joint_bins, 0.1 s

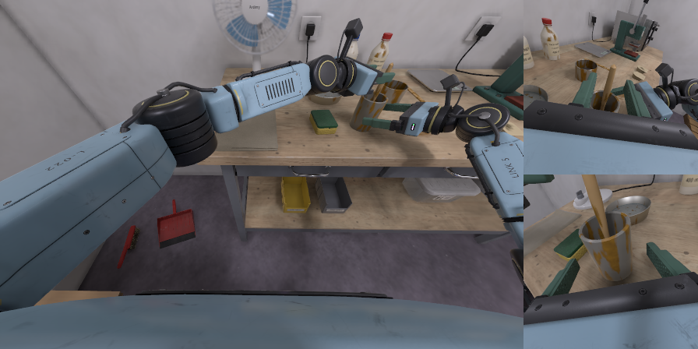R joints 26 48 -7 89 -84 53 -46, 577 -344 59, 71 63 -32, 67 -75 0, 110. L joints 82 -14 -82 46 108 -10 149, 587 -298 169, 43 -90 -12, -90 -43 0, 45. Torso joints 228. Camera 97 1 354, 63 1 -78, 1 -100 0

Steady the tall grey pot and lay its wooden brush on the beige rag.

133 124 124 124 125 126 127 246 125 121 139 117 130 123 113 80 128
